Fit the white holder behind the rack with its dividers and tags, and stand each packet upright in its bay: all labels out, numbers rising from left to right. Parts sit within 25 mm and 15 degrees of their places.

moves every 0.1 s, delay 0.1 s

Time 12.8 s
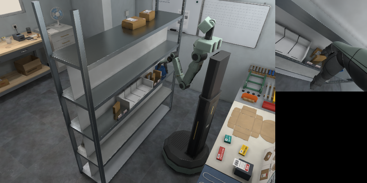C536 R575791766500600500430500571115t519487648i527625649m505626650r484626645e630803707

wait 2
Ri501500500m501500500r500488501
Ri502500500m502500500r500451492
Ri503500500m502500500r502431465
Rm502500500r503443438
Rr504475447
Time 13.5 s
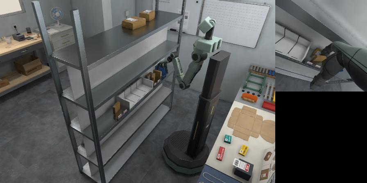C536 R575792766500600500430500571115t519487648i530625649m507626650r484561621e630803707

hold
Rr500500492
Ri500499500
R507499500500503502500t500504501i500494501m500496500
R519499501499507506500t500507501i500491501m500493500
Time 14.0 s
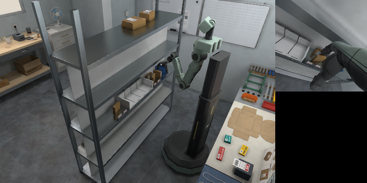C536 R576791766500600500430500571115t519487648i530624649m508626650r487548580e630803707

R529501509499512510500t500509501i500489500m500490500
R536505521499515513500t500510500i500490500m500490500
R537509530498516514500t500510500i500490500m500490500
R535513538498517515500t500510500i500490500m500490500
R531515544499519517500t500510500i500490500m500489500
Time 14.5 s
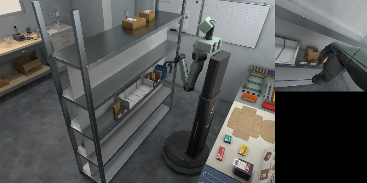C536 R592794777477597500452489587086t520503649i530606650m508610650r487548580e641806699

R528517549499521520500t500511500i500490500m500489500
R525518552499522521500t500511500i500490500m500489500
R525519553500523522500t500510500i500489500m500490500
R525519553500524522500t500510500i500489500m500490500
R524520552500524522500t500509500i500489500m500489500
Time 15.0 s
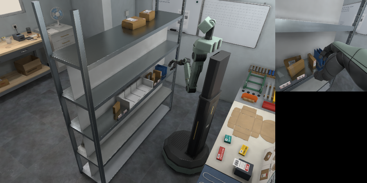C536 R606803805443581513495482598053t520519649i530589650m508592650r487548580e646806694

R522520552500523522500t500509500i500490500m500489500
R520521553500521521500t500510500i500494500m500489500
R517522554501520521500t500510500i500494500m500495500
R511522553501519520500t500509500i500495500m500495500
R504521548501518519500t500504500m500496500
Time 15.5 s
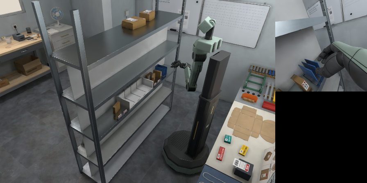C536 R616813835424553538539491592024t520534649i530576650m508578650r487548580e647806700

R497517536501514515500m500499500
R492513522501509510500t500506498i500497499m500496499r500501499
R492506510500505504500t500502500i501500500m500499500r500501500
Ri500501500
Rr500500501
